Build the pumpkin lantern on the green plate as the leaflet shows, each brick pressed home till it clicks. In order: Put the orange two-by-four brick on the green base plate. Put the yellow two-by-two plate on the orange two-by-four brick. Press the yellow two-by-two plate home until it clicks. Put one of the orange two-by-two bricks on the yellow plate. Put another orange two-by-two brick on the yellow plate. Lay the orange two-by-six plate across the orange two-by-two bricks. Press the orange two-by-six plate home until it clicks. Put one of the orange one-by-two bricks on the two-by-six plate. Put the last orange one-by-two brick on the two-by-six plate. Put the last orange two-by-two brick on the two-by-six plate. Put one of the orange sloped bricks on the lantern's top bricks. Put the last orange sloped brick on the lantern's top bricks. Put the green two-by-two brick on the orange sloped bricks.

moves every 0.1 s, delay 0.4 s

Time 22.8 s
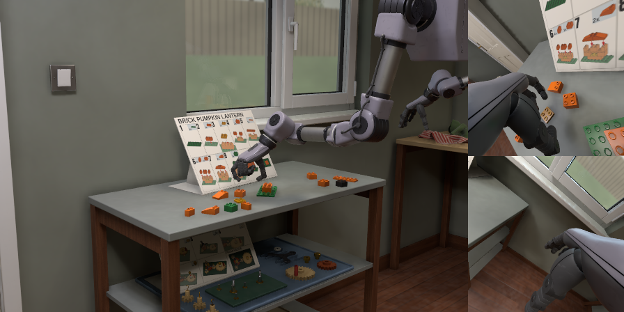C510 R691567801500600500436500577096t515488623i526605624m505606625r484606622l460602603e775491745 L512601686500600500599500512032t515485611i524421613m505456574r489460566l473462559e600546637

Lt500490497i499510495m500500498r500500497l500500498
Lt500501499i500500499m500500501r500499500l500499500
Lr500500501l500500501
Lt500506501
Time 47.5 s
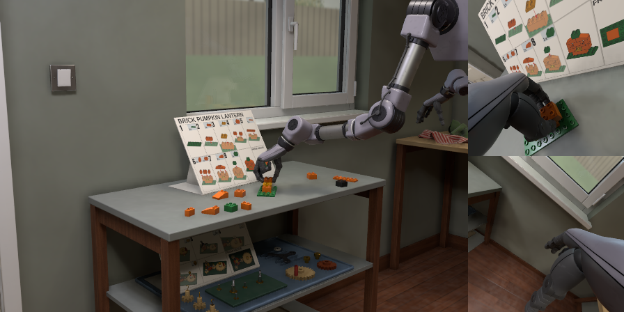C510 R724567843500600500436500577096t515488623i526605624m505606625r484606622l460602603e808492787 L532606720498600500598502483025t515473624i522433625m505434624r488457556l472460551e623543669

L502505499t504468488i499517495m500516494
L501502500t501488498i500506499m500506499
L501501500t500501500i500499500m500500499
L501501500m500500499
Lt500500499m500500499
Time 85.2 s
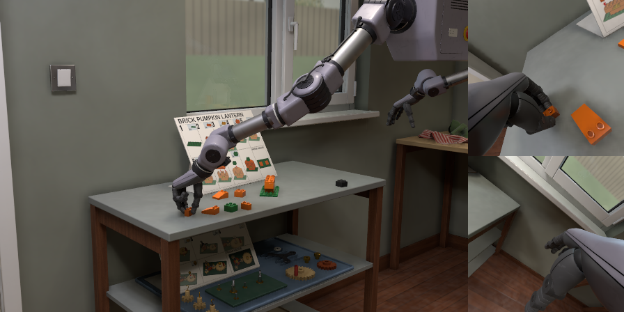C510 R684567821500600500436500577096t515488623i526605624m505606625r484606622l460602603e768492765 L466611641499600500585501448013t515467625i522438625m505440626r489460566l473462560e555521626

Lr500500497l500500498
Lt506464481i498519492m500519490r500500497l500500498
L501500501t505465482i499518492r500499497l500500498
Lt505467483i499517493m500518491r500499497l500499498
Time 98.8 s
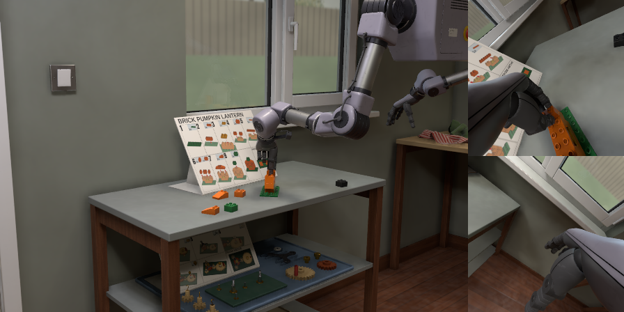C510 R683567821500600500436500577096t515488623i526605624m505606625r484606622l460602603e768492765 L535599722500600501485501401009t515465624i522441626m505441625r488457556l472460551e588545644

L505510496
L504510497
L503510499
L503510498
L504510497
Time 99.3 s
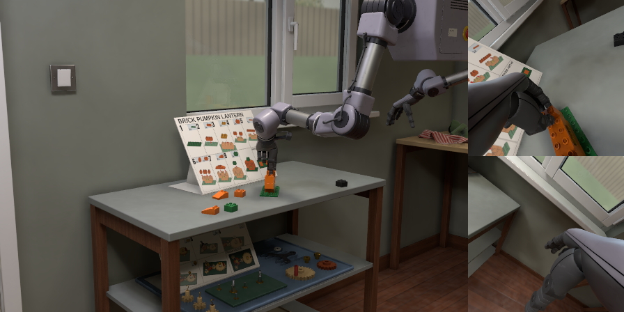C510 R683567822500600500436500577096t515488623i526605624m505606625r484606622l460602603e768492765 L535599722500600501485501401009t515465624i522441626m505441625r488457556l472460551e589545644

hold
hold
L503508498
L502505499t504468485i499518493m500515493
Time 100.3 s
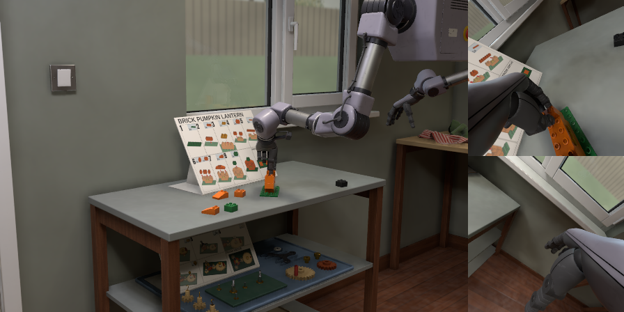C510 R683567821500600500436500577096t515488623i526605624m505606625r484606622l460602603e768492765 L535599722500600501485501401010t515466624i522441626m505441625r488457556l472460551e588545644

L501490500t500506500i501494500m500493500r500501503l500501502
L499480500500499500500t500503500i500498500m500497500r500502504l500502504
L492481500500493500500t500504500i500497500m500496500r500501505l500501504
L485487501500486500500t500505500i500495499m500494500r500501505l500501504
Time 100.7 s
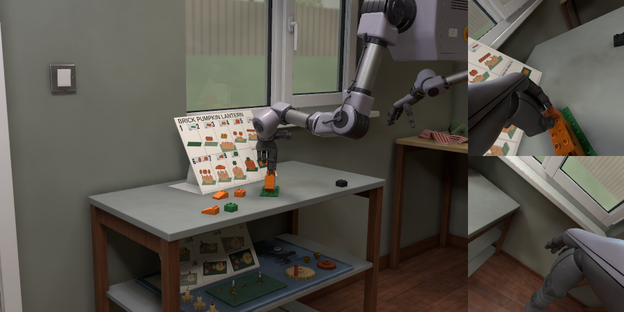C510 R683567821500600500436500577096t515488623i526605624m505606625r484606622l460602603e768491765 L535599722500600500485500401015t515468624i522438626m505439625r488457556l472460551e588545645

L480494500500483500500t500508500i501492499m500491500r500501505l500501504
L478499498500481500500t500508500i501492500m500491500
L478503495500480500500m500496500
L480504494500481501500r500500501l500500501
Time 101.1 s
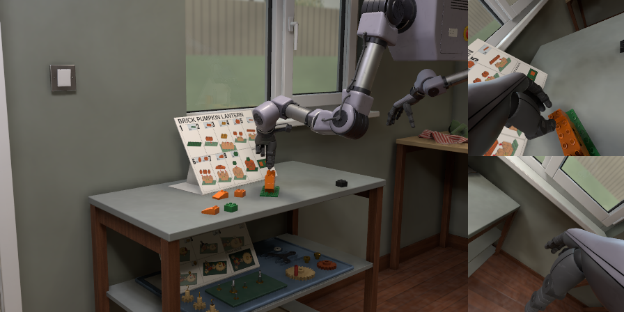C510 R683567821500600500436500577096t515488623i526605624m505606625r484606622l460602603e768491765 L533592722500600500492500400024t515473624i522434626m505433625r488459561l473461555e587544643

L481505492500481501500i500499500
L481505491500480501500
L483506489500480500500
L484507488500480500500
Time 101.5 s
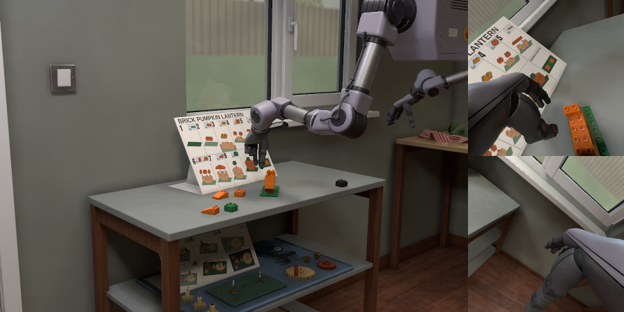C510 R684567821500600500436500577096t515488623i526605624m505606625r484606622l460602603e768491765 L523592721501600500521500402042t515481624i523425625m505424625r489460565l473462559e586544642

L485507486500480501500
L487507486500481501500
L488507485500481501500
L489507484499481500500
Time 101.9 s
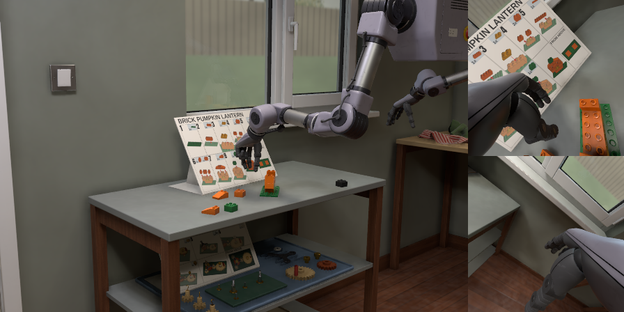C510 R684567822500600500436500577096t515488623i526605624m505606625r484606622l460602603e768491765 L516594717501600501549500413042t515482624i523424625m505424625r489460566l473462559e586544641

L491508482499480500500
L492509481500481501500
L494510481500482501500
L495509482499483500500
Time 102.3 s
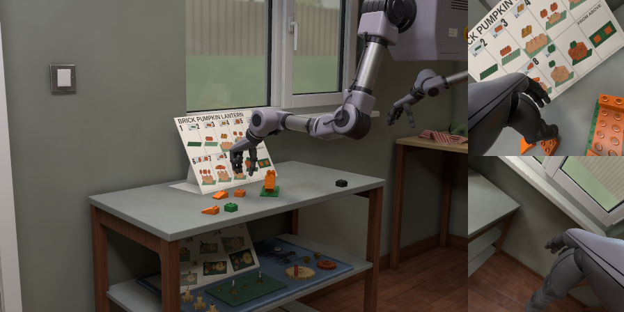C510 R684567821500600500436500577096t515488623i526605624m505606625r484606622l460602603e768491765 L510597710500600501572501430042t515482624i523424625m505424625r489460566l473462559e588544640

L498509487499487500500
L500508493500491501500
L501506496
hold
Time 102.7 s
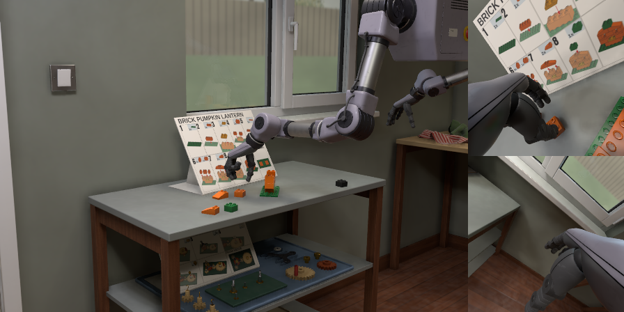C510 R684567821500600500436500577096t515488623i526605624m505606625r484606622l460602603e768491765 L506601702500600501588501453042t515482624i523424625m505424625r489460566l473462559e590544638

hold
hold
L499508500
L498517499t500498500i500502500m500502500
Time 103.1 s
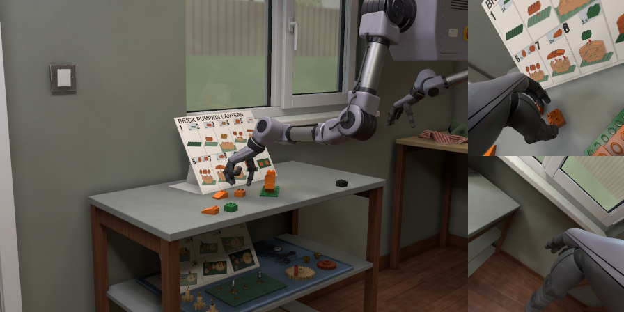C510 R684567821500600500436500577096t515488623i526605624m505606625r484606622l460602603e768492765 L506604699499600501593501464042t515482624i523424625m505424625r489460566l473462559e592544638

L499520499t500495500i499505500m500505500
L500518500t500492500i499509500m500508500
L500510500t500496500i499505500
L500503500t500496500i499506500m500505500
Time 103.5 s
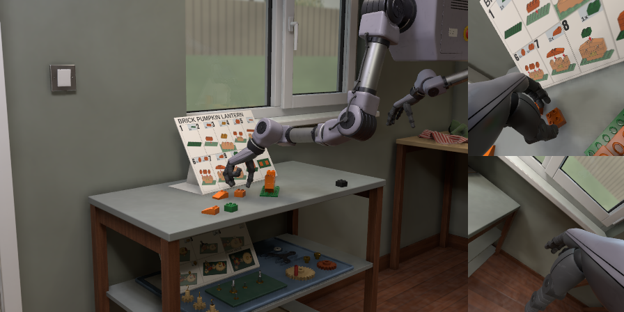C510 R684567821500600500436500577096t515488623i526605624m505606625r484606622l460602603e768492765 L506606699499600500593501463042t515481624i523425625m505424625r489460566l473462559e592545639

Lt501500500i500501500m500501500
Lt502484496i499508498m500507498r500500499l500500499
Lt503469489i499516495m500514494r500500497l500500497
Lt504461483i498520493m500518492
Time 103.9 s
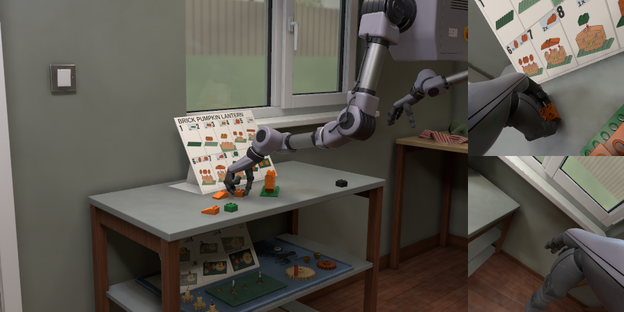C510 R684567822500600500436500577096t515488623i526605624m505606625r484606622l460602603e768492765 L505612699499600501593501463030t514476624i522431626m505431625r489460566l473462559e592545641

Lt504463484m500517492r500500497l500500498
Lt505464485i498521493m500518492r500500497l500500498
L500498500t505467487i498519494m500517493l500500498
L500491500t504470489i499518494m500515494r500500497l500500498
L500482501t504473491i499515495m500513495l500499498
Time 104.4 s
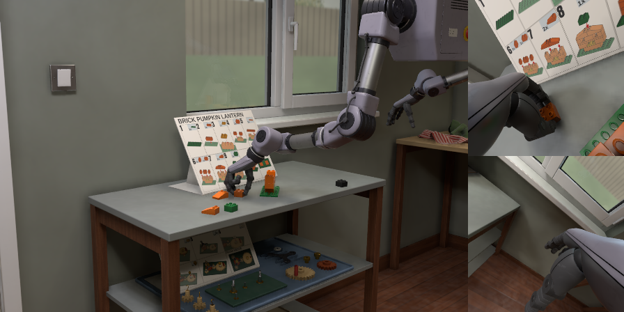C510 R684567821500600500436500577096t515488623i526605624m505606625r484606622l460602603e768492765 L506612699499600500593501463025t514473624i522433625m505433625r489460563l473462557e592545641

L505472503500498499500t504477493i499513496m500512496r500499497l500499498
L514466507500496499500t503479493i499512496m500511496l500499498
L525466512500493500500t503480494i499511497m500510497r500499498l500499498
L534469517500491500500m500509497r500499499
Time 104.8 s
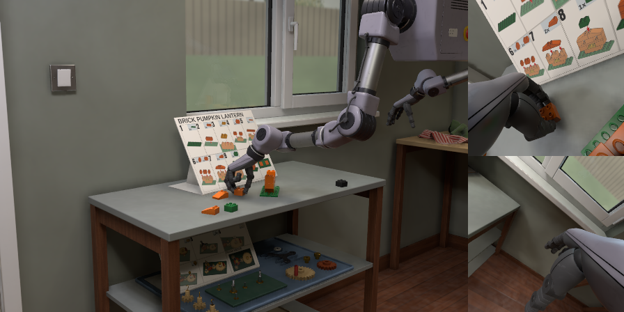C510 R684567821500600500436500577096t515488623i526605624m505606625r484606622l460602603e768492765 L506609699499600500593501463026t514474624i522433625m505433625r489460559l473462554e592545641

L539475519500491499500t503476493i499513497m500511496r500499499l500499499
L540480520499491499500t503474492i499514496m500512495r500499499
L538493519499492500500t503474491i499515495m500513495
L532507518500493500500m500512495
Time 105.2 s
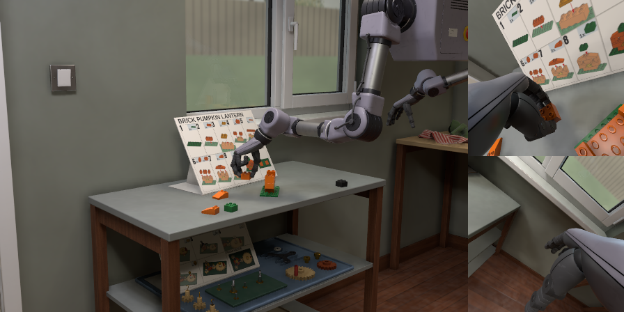C510 R684567821500600500436500577096t515488623i526605624m505606625r484606622l460602603e768492765 L513595702499600501596501471026t515474624i522433625m505433625r488458557l472461552e596546639

L520516510500495500500t503475492i499514496
L509517504500496499500
L502511501
hold
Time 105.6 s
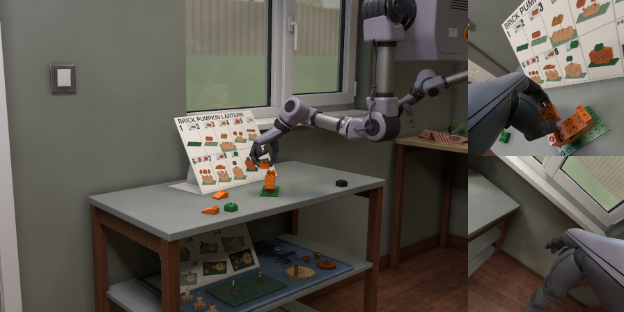C510 R684567822500600500436500577096t515488623i526605624m505606625r484606622l460602603e768492765 L530589710499600500599501483026t515474624i522433625m505433625r488457556l472460551e614548651

hold
L500500500
hold
hold
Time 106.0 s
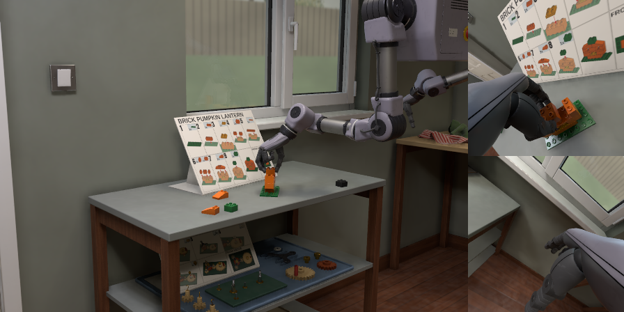C510 R683567821500600500436500577096t515488623i526605624m505606625r484606622l460602603e768492765 L533595712500600500599500488026t515474624i522433626m505433625r488457556l472460551e619548655

L500503500500501500500t503476492i499513496m500511496
L499506500
L499506499500501500500
L499505500
L500504500
L500503500t503471490i499516495m500513495
L501504500t505461482i498522492m500519491
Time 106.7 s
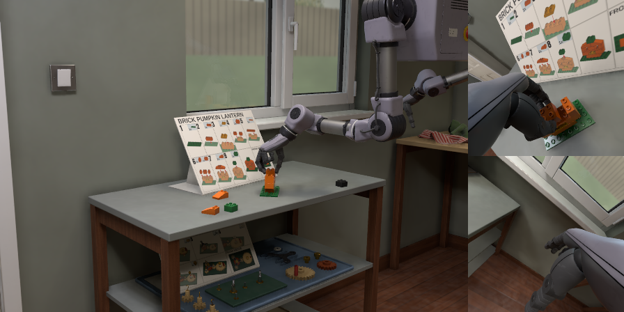C510 R684567821500600500436500577096t515488623i526605624m505606625r484606622l460602603e768492765 L533596712500600500599500487026t515474624i522433625m505433625r488457556l472460551e619548655

L501504499t505459481m500520491
L502504499t506458481i498524492m500521491
L502506499i498524491
L503508498
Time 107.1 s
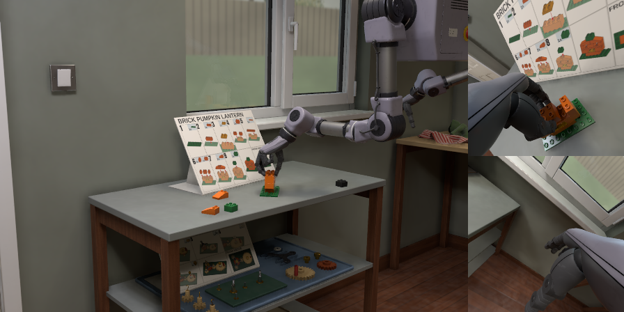C510 R684567821500600500436500577096t515488623i526605624m505606625r484606622l460602603e768492765 L533598712500600500599500486026t514474624i522433625m505433625r488457556l472460551e619548655

L504510497
L504511497
L505512497
L506512496499500499500
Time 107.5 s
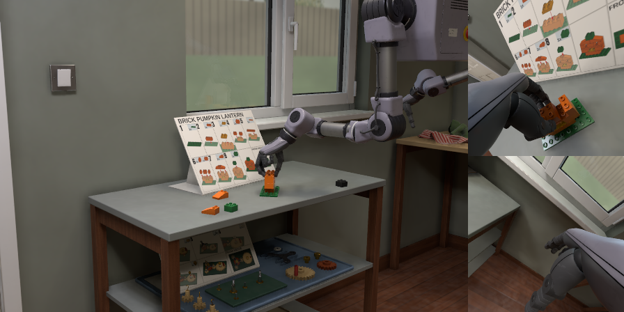C510 R683567821500600500436500577096t515488623i526605624m505606625r484606622l460602603e768492765 L533599712499600501599501486025t514474624i522434626m505433625r488457556l472460551e619548655

hold
L505512497
L504512498
L504512497
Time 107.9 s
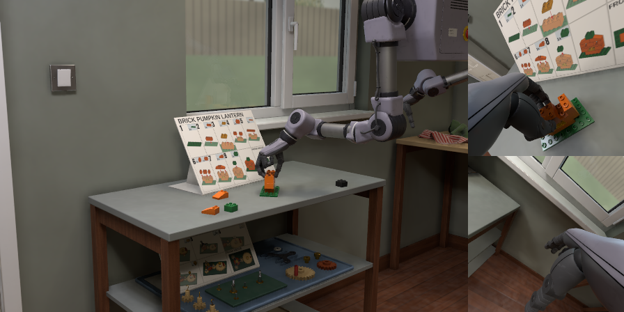C510 R683567822500600500436500577096t515488623i526605624m505606625r484606622l460602603e768492765 L533599712499600501599501486025t514474624i522434625m505434625r488457556l472460551e619548654

L505512497
hold
hold
L504508498
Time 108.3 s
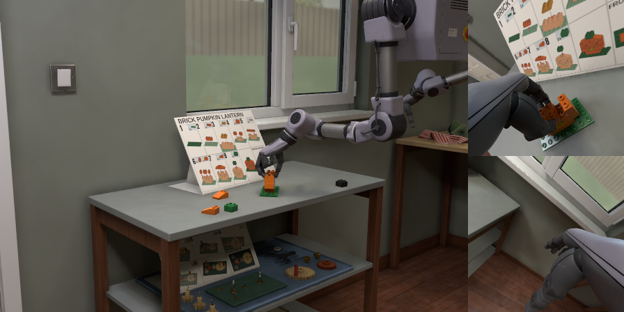C510 R683567822500600500436500577096t515488623i526605624m505606625r484606622l460602603e768492765 L533599712498600501599502486025t514474624i522434625m505434625r488457556l472460551e619548654

L502505499t504467487i499518494m500516494
L501503499t501488497i499506498m500506498
L501501500t500501500i500499500m500501500
L501501500m500499500
hold
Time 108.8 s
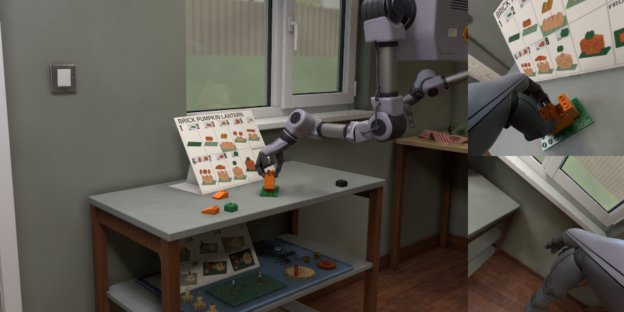C510 R683567822500600500436500577096t515488623i526605624m505606625r484606622l460602603e768492765 L533599712499600501599501486025t514474624i522434625m505434625r488457556l472460551e619548654

Lt500500499i500499500m500499500
L500499500t500502500i500497500m500498500
L500491500t501506500i501493500m500493500r500501503l500501502
L498481498500499500500t501503501i500497500m500496500r500501505l500501504
L491478488500494500500t501504500i500496500m500495500r500501505l501502505
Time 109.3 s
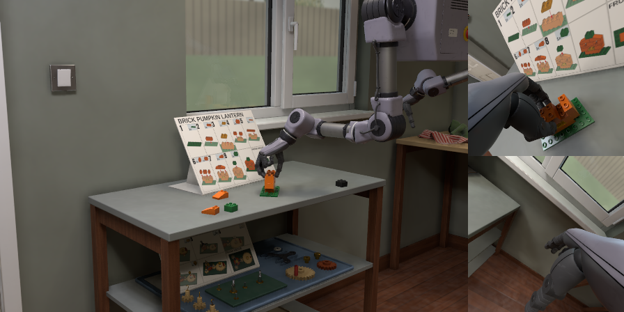C510 R683567821500600500436500577096t515488623i526605624m505606625r484606622l460602603e768491765 L533599712500600500599500486030t514476624i522432626m505431625r488457556l472460551e619548655

L482481476500488500500r500501505l500502505
L475488468500484500500r500501505l500501504
L473494465500482500500r500501504
L473497465499481500500m500501500
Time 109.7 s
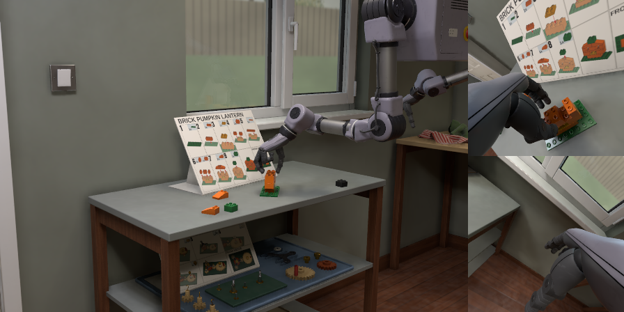C510 R684567822500600500436500577096t515488623i526605624m505606625r484606622l460602603e768491765 L532594711500600500599500488039t514481624i523427626m505426625r488458559l473461554e619548655

L474499465499481500500l500500501
L474500466500482500500r500500501
L474501466500482500500
L474501467499481500500
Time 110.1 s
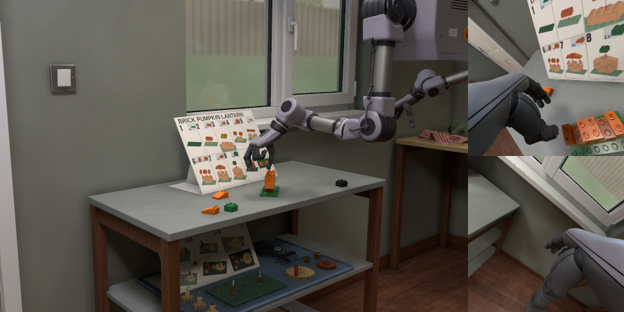C510 R683567821500600500436500577096t515488623i526605624m505606625r484606622l460602603e768491765 L522589697500600501599500513043t515482624i523425626m505424625r489460565l473462559e609548647

L475502467499481500500
L475502467499482501500
L476503467499482500500
L475505467500481500500
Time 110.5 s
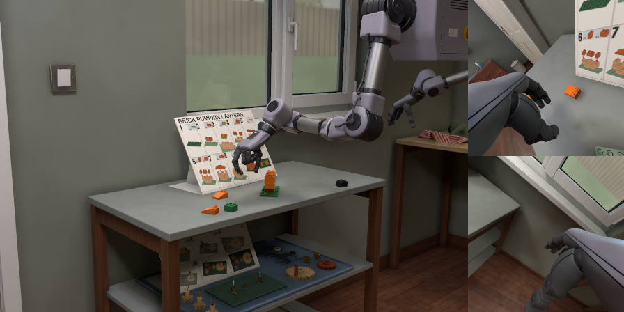C510 R683567821500600500436500577096t515488623i526605624m505606625r484606622l460602603e768491765 L511590682500600501592500540043t515482624i523425626m505425625r489460566l473462559e596545638

L474506467500481500500
L475507466499482500500
L475510467499482500500
L476515468500483500500
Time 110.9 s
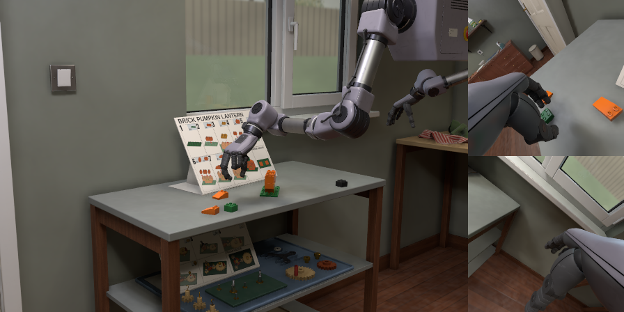C510 R684567821500600500436500577096t515488623i526605624m505606625r484606622l460602603e768491765 L500591668500600500577500564043t515482624i523425626m505425625r489460566l473462559e585541632

L479519472500484501500
L487520482499488501500
L493519492499491500500
L498512498
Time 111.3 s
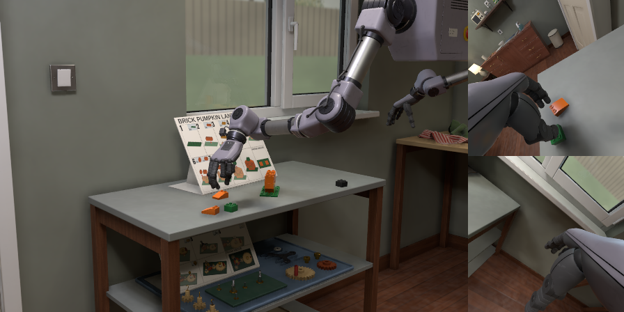C510 R684567821500600500436500577096t515488623i526605624m505606625r484606622l460602603e768491765 L489595653500600500557500582043t515482624i523425626m505425625r489460566l473462560e574536631

hold
hold
hold
L500507500
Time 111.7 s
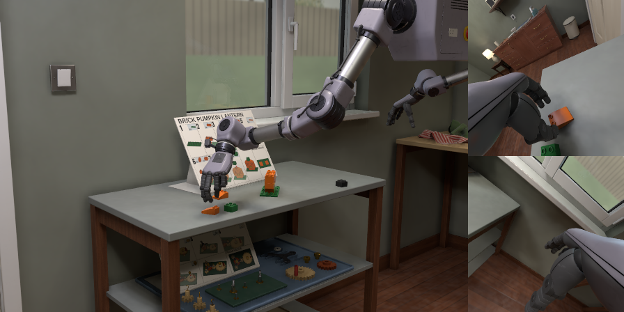C510 R684567822500600500436500577096t515488623i526605624m505606625r484606622l460602603e768492765 L483603647500600500542500591043t515482624i523425626m505425625r489460566l473462560e568535637

L499513499
L500515500
L499514500t500499500i500502500m500502500
L500513500t500495500i499506500m500505500
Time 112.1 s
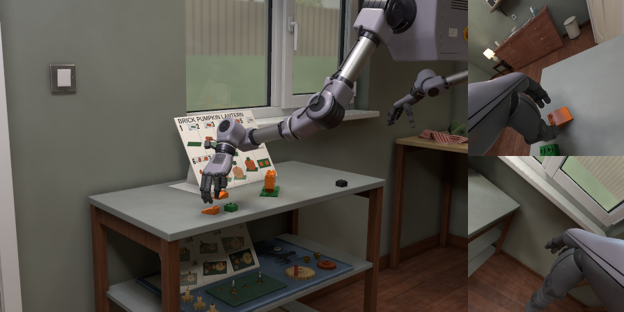C510 R684567821500600500436500577096t515488623i526605624m505606625r484606622l460602603e768492765 L483603646500600499542501591043t515482624i523425626m505425625r489460566l473462560e568535638

L501512500t500492500m500508500
L500507500t500490500i499506500m500505500
Lt500497500i499506500m500505500
Lt501496499i500504499m500504499
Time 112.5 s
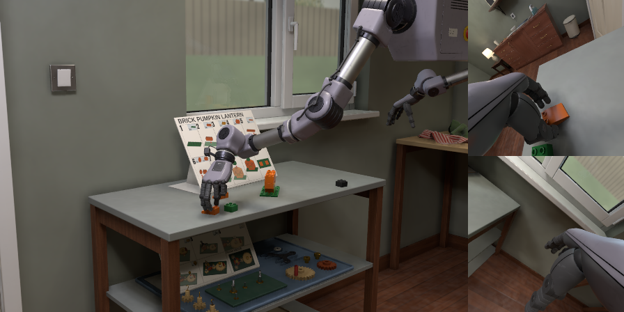C510 R684567821500600500436500577096t515488623i526605624m505606625r484606622l460602603e768492765 L483610646500600499542501591041t515482624i523426626m505426625r489460566l473462560e567535642

Lt502479494i499511497m500511496r500500497l500500498
Lt504464486i499517494m500516493
Lt504461483i498519493m500518492r500500497l500500497
Li498521493m500519492r500500497
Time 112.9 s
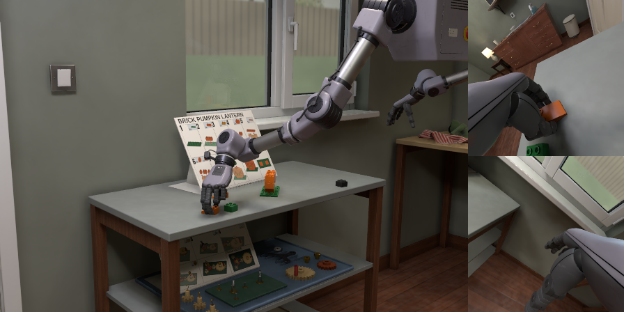C510 R683567821500600500436500577096t515488623i526605624m505606625r484606622l460602603e768492765 L483612646500600499542501591029t515476624i522432626m505432626r489460566l473462560e567536644

Lt505464485i498520493r500500497l500500498
L500498500t505468487i499518494m500518493r500500497l500500498
L500490500t504471490i499516495m500515494r500499497l500500498
L500480502500501500500t504475492i499514496m500513495l500499498
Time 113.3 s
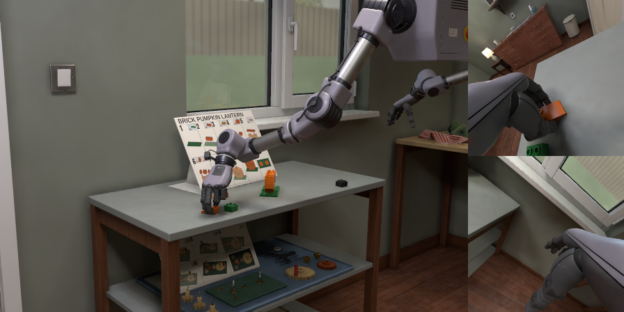C510 R684567821500600500436500577096t515488623i526605624m505606625r484606622l460602603e768492765 L483612646500600499542501591025t514473624i522433625m505433625r489460563l473462557e567536644

L503471510500506500500t503478494i499512497m500512496r500499497l500499498
L508470521500511500500t503480494i499511497m500511496l500499498
L515476531500516500500t502482495m500510497r500499498l500499498
L521483537500518500500i499509497r500499499
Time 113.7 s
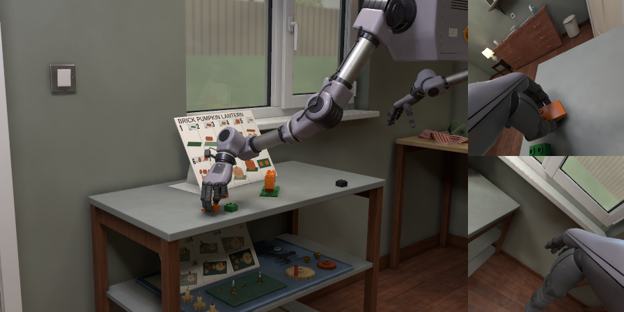C510 R684567822500600500436500577096t515488623i526605624m505606625r484606622l460602603e768492765 L483609646500600499542501591026t514474624i522433625m505433625r488459559l473462554e567536643

L524489538501519499500t503479494i499511497m500511496l500499499
L525491539501520499500t503476493i499512497r500499500
L524493537500519500500t503475492i499513496m500512495
L525494536500519500500t503474492
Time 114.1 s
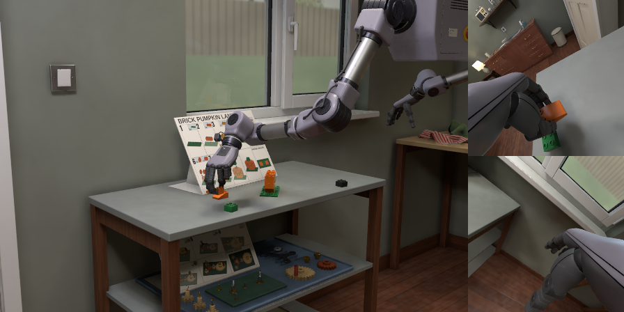C510 R684567821500600500436500577096t515488623i526605624m505606625r484606622l460602603e768491765 L488598656499600499558501581026t515475624i522433625m505434625r488458556l472461552e572537636

L525495535500519499500t503475492
L525494534501519500500
L525495533501519500500
L527496534500520500500
